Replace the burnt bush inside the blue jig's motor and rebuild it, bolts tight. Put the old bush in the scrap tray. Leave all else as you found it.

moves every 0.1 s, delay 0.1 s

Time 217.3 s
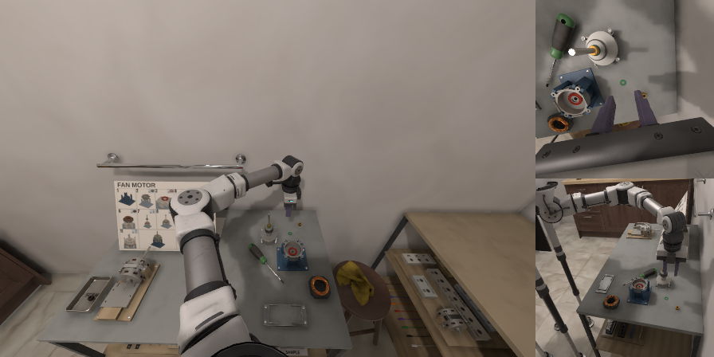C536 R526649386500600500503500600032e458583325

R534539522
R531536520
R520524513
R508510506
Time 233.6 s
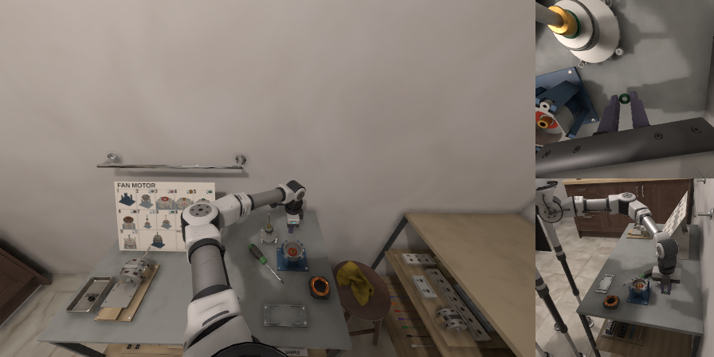C536 R528669380500600501503499600018e458593324

R498469454e476484487
R498471454
R498475456
R498482460
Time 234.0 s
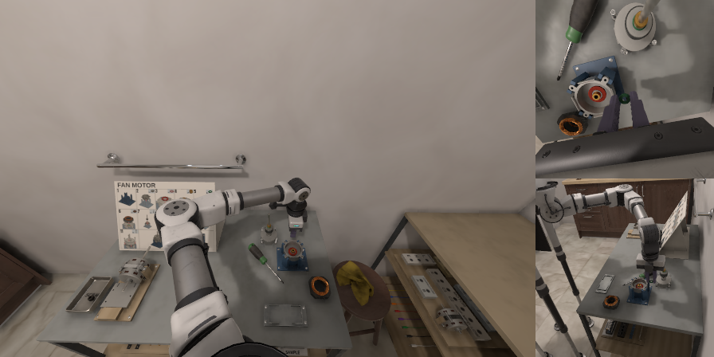C536 R528655363501600502503498600018e447586319

R499500474
R500517487
R500518495
R500509499
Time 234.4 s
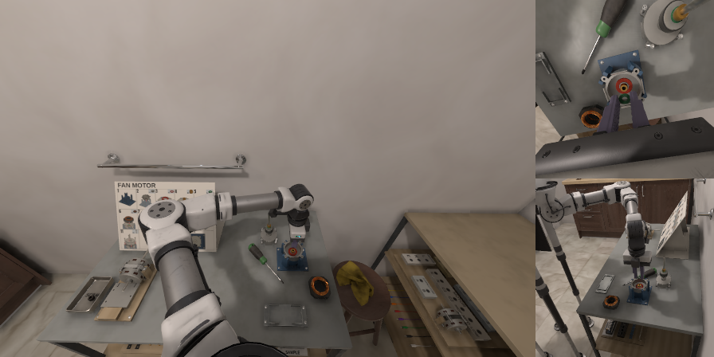C536 R527654352501600501503499600018e443585316

hold
hold
hold
R501513500
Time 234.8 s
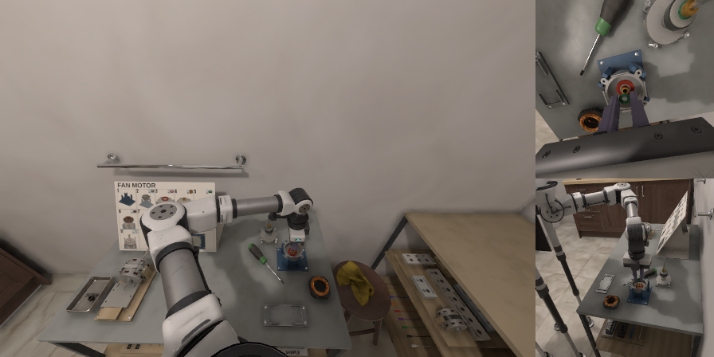C536 R527657351501600501503499600018e443586316

R501523500
R501521501
R500511501
R500504500
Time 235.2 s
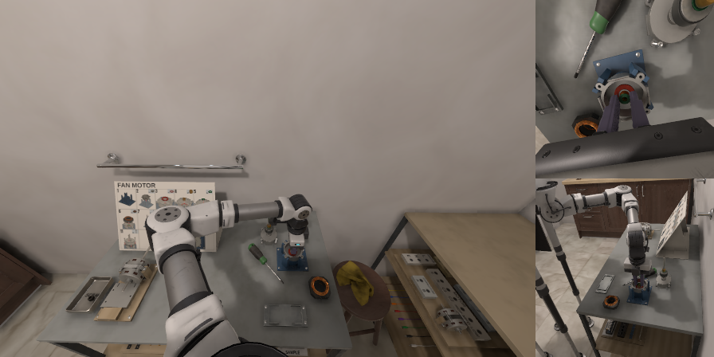C536 R527664351500600501503499600018e444589316

hold
hold
R500500500500500500512
hold
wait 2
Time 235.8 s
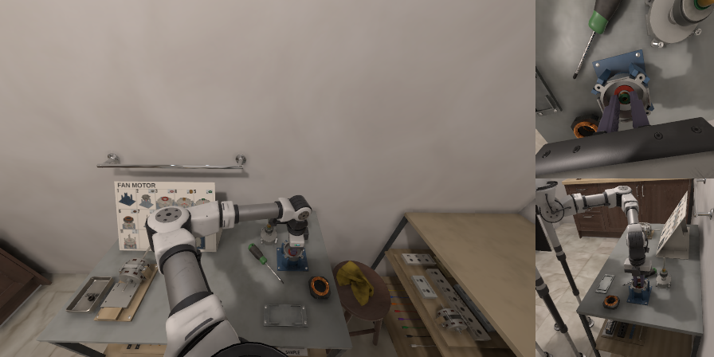C536 R527664351500600501503499600022e444589317

hold
hold
R500489500
R500468499
R502457496500500500540
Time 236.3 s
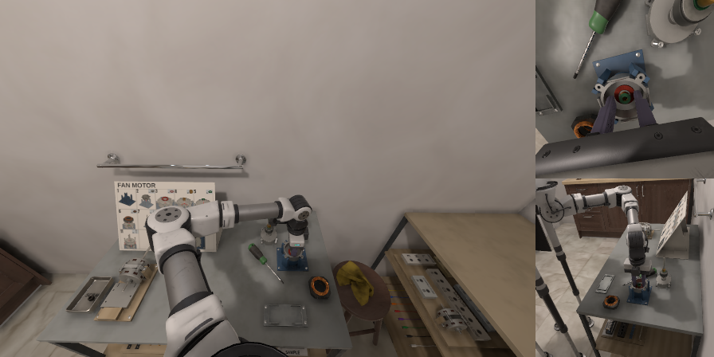C536 R527663351501600501503499600030e444589316

R506462491500500500540
R513479482500500500540
R520497473499500500540e511500507
R526510465499499501540e515508511
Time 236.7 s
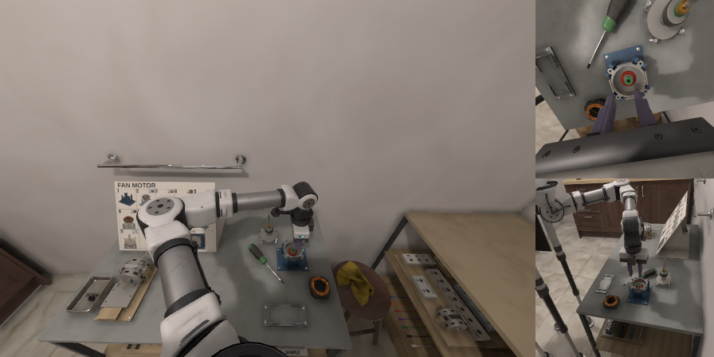C536 R530648347501600501503499600037e444581317

R529517461500499501539
R529519460
R529523460
R524525468
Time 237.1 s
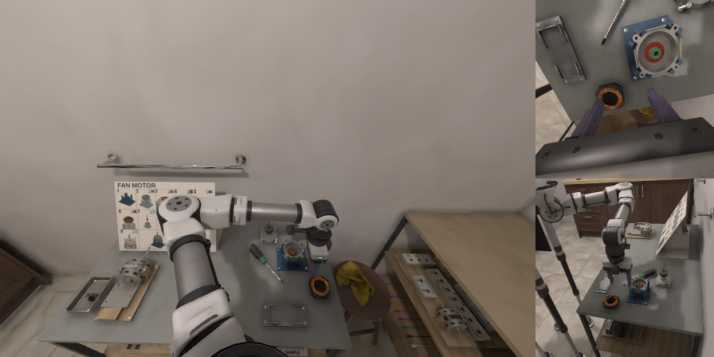C536 R541654332500600501502499600070e451584322

R515528481
R506524491
R502514497
R500505499
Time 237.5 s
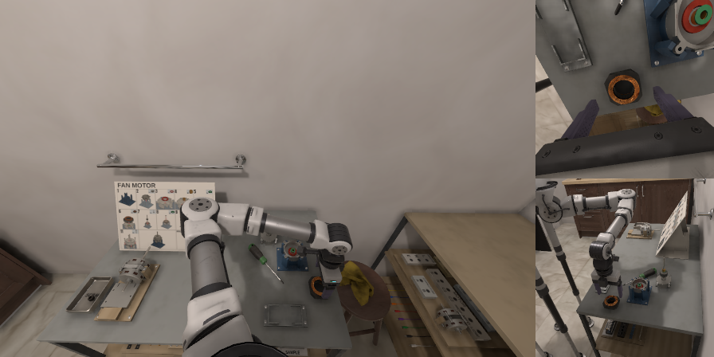C536 R548665322500600501502499600090e459590325

hold
hold
hold
hold
R500508500
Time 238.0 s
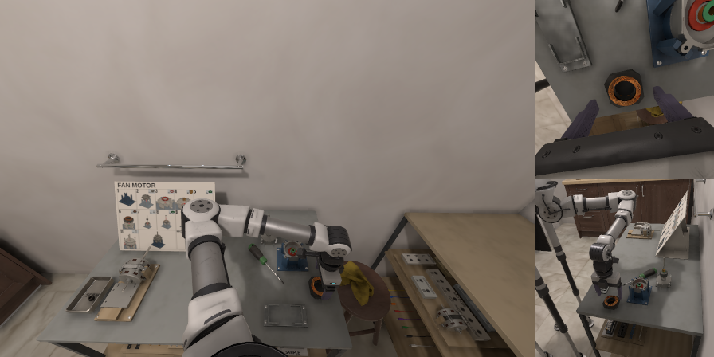C536 R548666322500600501502499600090e459591325

R500517501
R501522501
R501521500
R500515499
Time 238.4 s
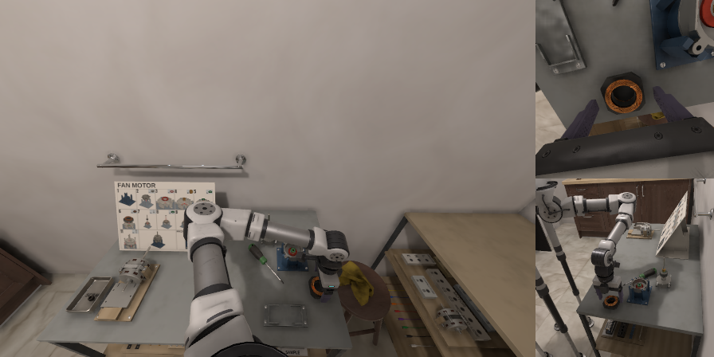C536 R549673322500600501502499600090e460594325

R500508500
hold
hold
R500500500500500500460
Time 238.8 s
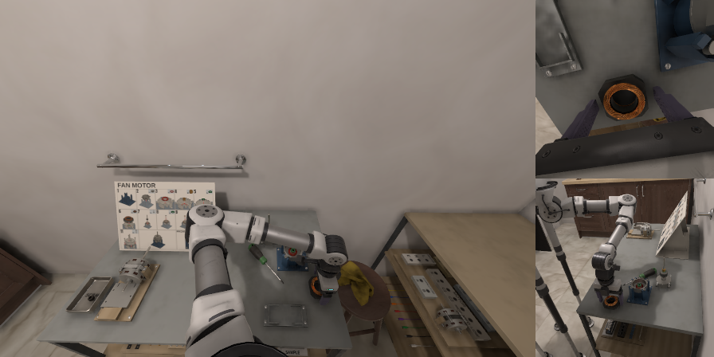C536 R549676322500600501502499600090e460596325

R500500500500500500460
R500500500500500500460
hold
R500500500500500500460
R500500501500500500460
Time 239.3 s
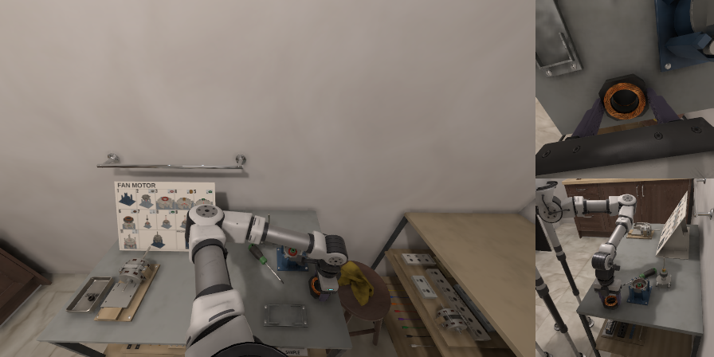C536 R549676322500600501502499600069e460596325

R500499501500500500490
R500496500500500500490
R500492500500500500490
R500487500
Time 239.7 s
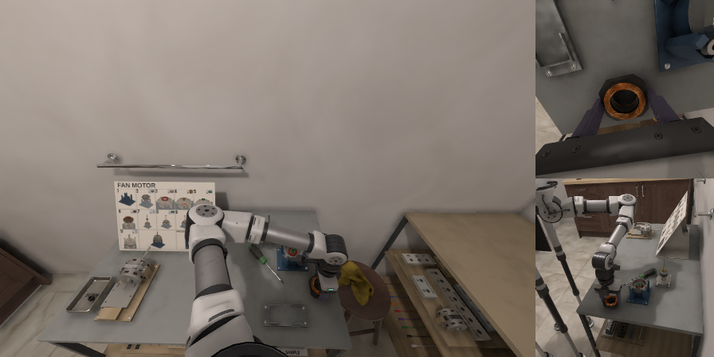C536 R549676322500600501502499600069e460596325

R500486500e495498499
R500489500e496500499
Re499499500
hold
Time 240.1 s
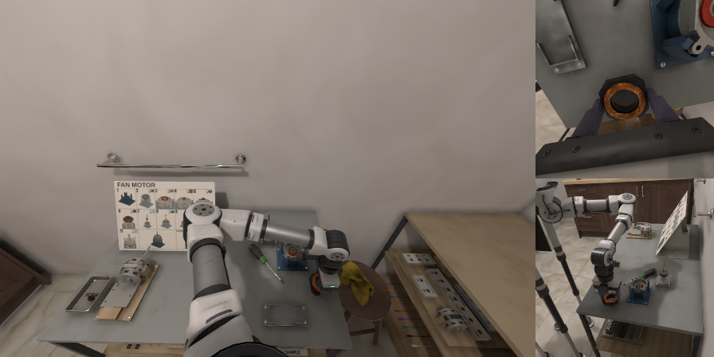C536 R549671322500600501502499600069e459594325

hold
hold
hold
R498478502
R495459506
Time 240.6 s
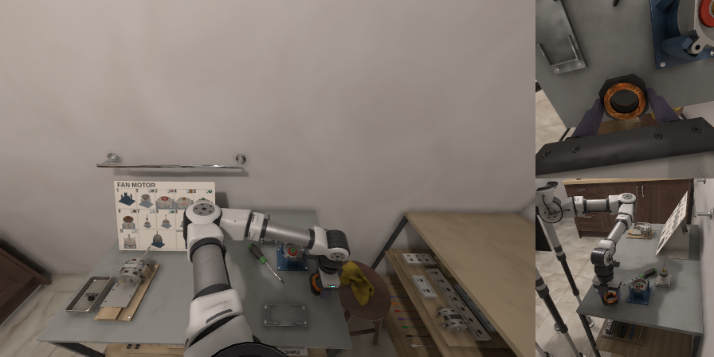C536 R548670322500600501502499600069e459594325

R486457518
R477468531
R470476540
R468480543
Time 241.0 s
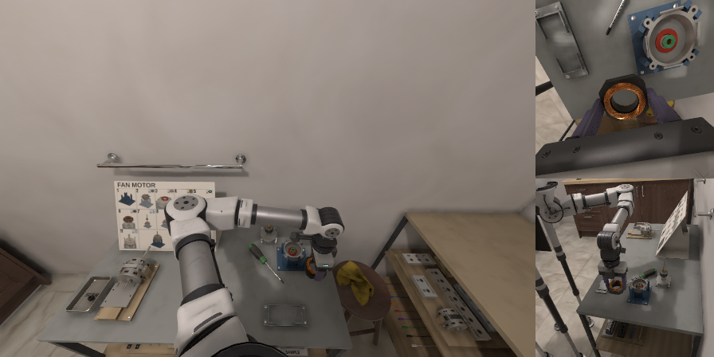C536 R542655331500600501502499600069e453585322

R468483543500500500500
R470488541
R479504528
R489518515
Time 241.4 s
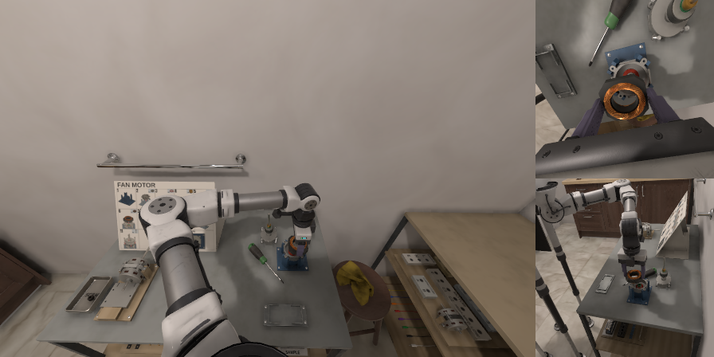C536 R529649349500600501502499600069e444581317

R497518505
R499508501
R500501500
hold
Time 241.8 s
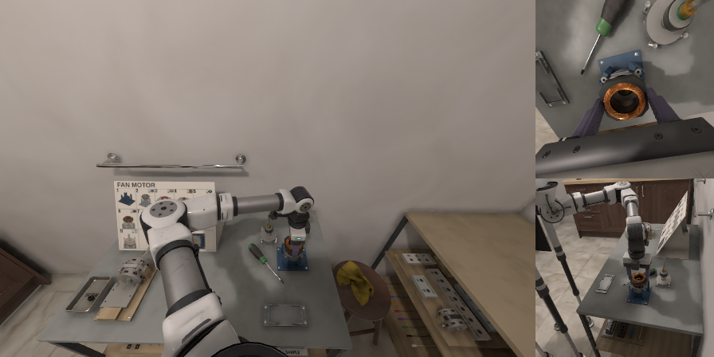C536 R527655351500600501502499600069e444584316

hold
hold
R500503499
R500507500
R501508500
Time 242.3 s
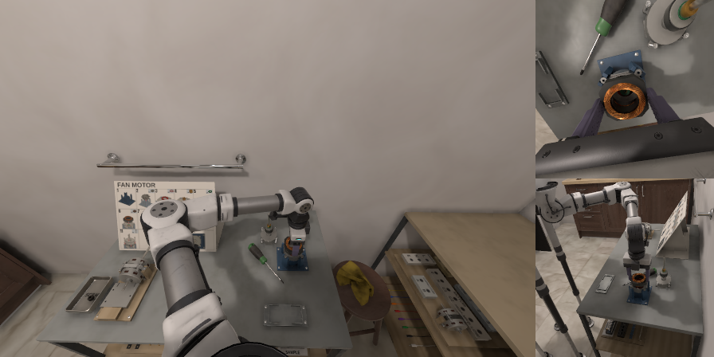C536 R527657351500600501502499600069e444584317

R501506500
R500505500
R499504500
R500502500
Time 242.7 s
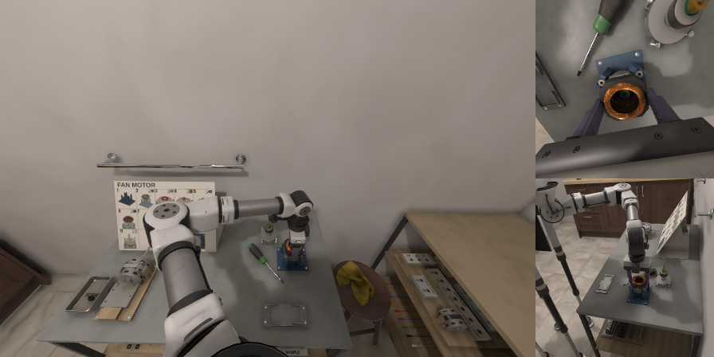C536 R527660351500600501502499600069e444586317

R500501500
hold
hold
R500502500500500500519
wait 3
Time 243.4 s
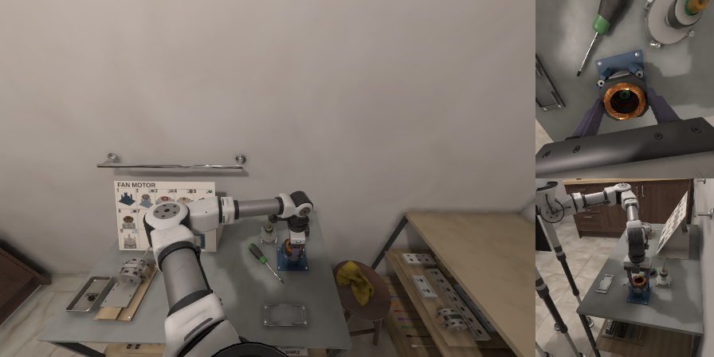C536 R527660351500600501502499600075e444586317

hold
hold
R500489500
R500469500
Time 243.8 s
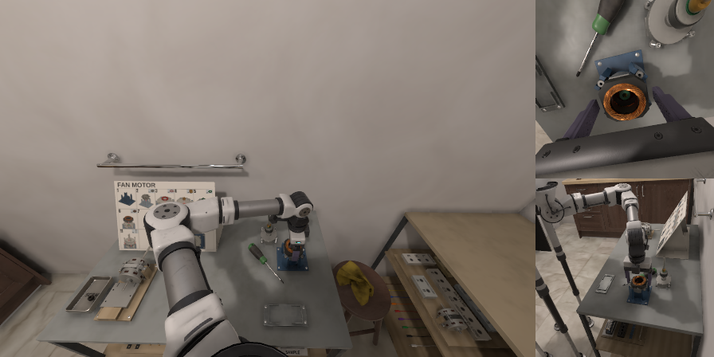C536 R527660351500600501502499600088e444586317

R497455502500500500460e497482497
R493455506500500500460e495481495
R486465515500500500460
R478475524500501500460
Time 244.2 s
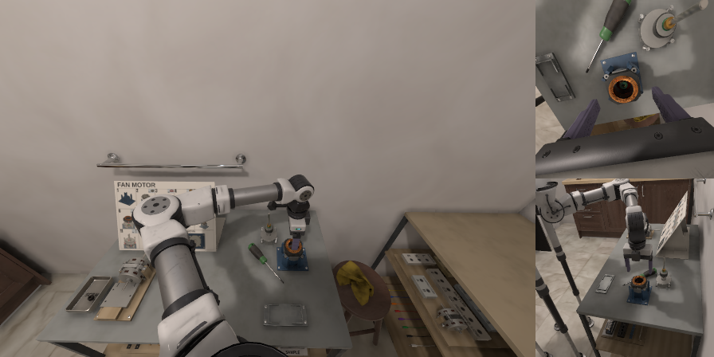C536 R525643353500600501502499600078e442579316

R471482531499501500461
R467485534
R466488536500500500500
R466491536
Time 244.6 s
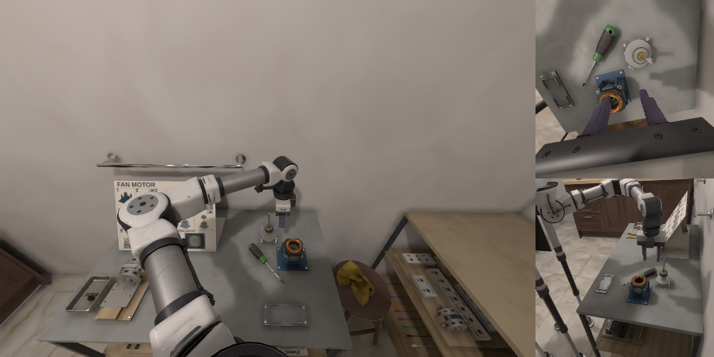C536 R513635366500600500503500600044e439575313

R473500529
R484513517
R493518507
R498512503
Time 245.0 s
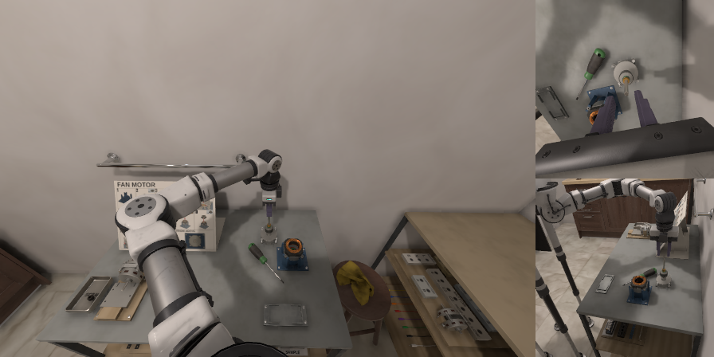C536 R503637376500600500503500600032e438576312

hold
R500501500
hold
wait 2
R501510500
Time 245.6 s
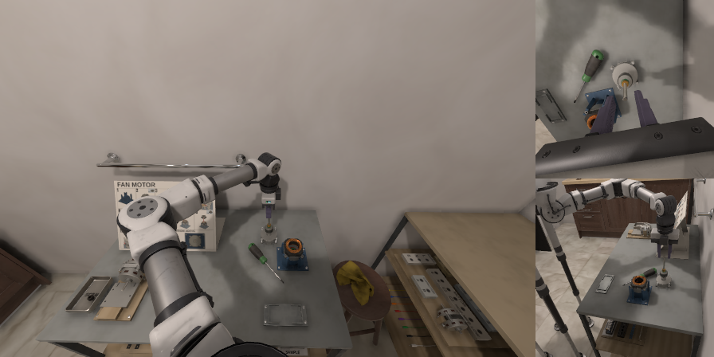C536 R503639377500600501503499600032e438578312

R501521500500500499500
R500526500
R499524501
R500517500
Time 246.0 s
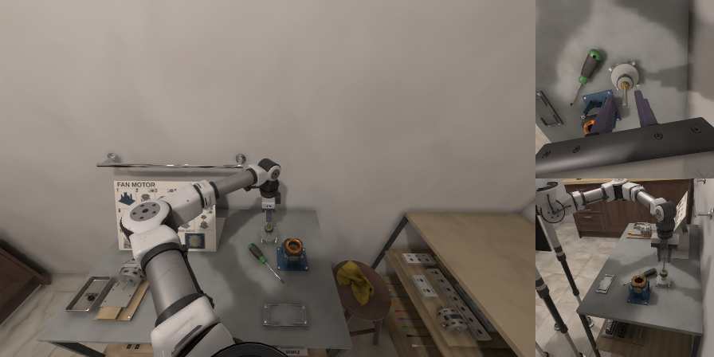C536 R503646377501600500503500600032e438581312

R501509500
hold
hold
R500500500500500500468
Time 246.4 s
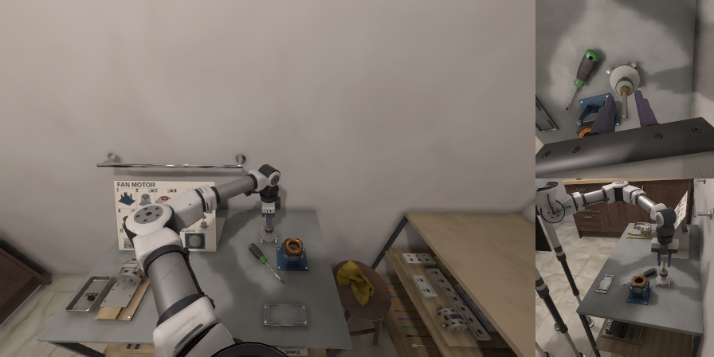C536 R503651377501600501503499600032e438583312

hold
hold
hold
hold
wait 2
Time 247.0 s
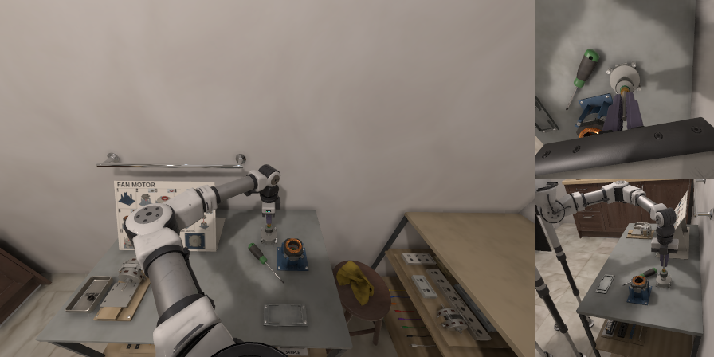C536 R503651377501600501503499600008e438583312

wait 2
R500496500
R499490500
R499473500
R500461500
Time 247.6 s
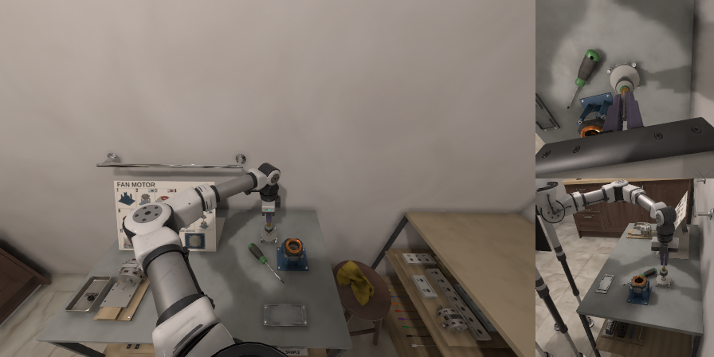C536 R503648377501600500503500600008e438583312

R500469500
R500488500
R500499500
hold
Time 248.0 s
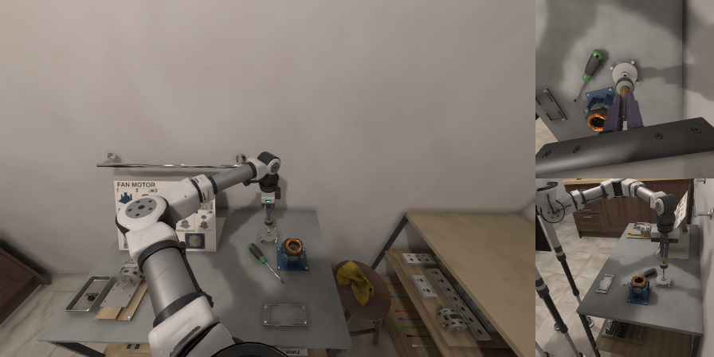C536 R503638377501600501503499600008e438577312

R501497498
R507487493
R514476485
R524471475e502487500
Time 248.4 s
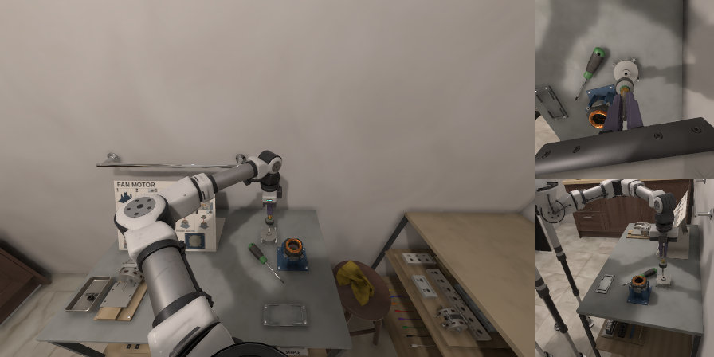C536 R505635375501600501503499600008e438576312

R530472467
R533475465
R532477466
R530479468
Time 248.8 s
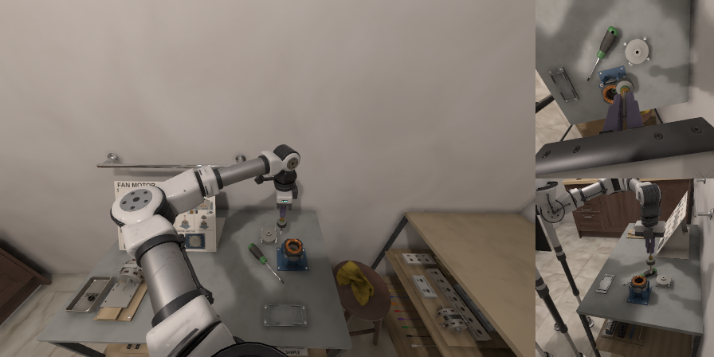C536 R517624362501600501503499600008e440570312

R526485471500500501500
R518502481
R509518491
R503518497
